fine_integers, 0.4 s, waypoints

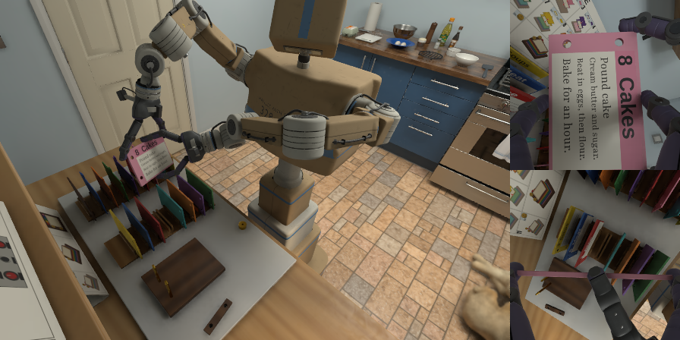R 507 -161 315, 27 -5 -96, -88 -40 -23, 126, tips 0 -85 140, 0 85 140. L 501 -139 282, 83 -52 -21, -4 -42 90, 98, tips 0 58 147, 0 -57 147. Base. Camera 743 479 786, -55 -50 -67, -70 72 4
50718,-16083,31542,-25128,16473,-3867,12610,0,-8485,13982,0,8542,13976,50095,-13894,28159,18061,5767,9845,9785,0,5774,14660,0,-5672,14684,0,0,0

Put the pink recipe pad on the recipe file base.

50710,-16197,31840,-25120,16467,-3879,12610,0,-9282,13429,0,9079,13578,50104,-13891,28145,18071,5770,9842,8327,0,5292,14711,0,-4861,14766,-4,9,0
